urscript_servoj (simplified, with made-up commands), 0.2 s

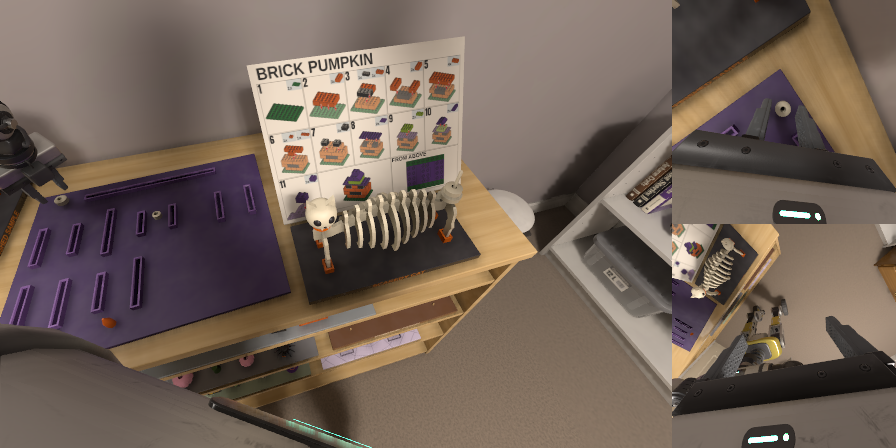R joints 168 40 -127 87 -37 115 -141, 316 -251 553, 0 0 -100, 0 -100 0, 110. L joints 83 78 -120 52 -86 49 59, 353 726 47, 7 33 -94, 98 -20 0, 35. Torso joints 482. Base. Head 17 53. Camera 111 21 507, 58 17 -80, 29 -96 0
right: servoj([2.9289, 0.7018, -2.2102, 1.5117, -0.6469, 2.0083, -2.4557])
right: rq_move(0)
left: servoj([1.4490, 1.3558, -2.0877, 0.9134, -1.5039, 0.8500, 1.0220])
left: rq_move(175)
set_torso([0.482])
set_base([0.000, 0.000, 0.0000])
set_head([0.2906, 0.9262])

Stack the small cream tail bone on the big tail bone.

left: servoj([1.3887, 1.3232, -2.0898, 0.8766, -1.4574, 0.8065, 1.0138])
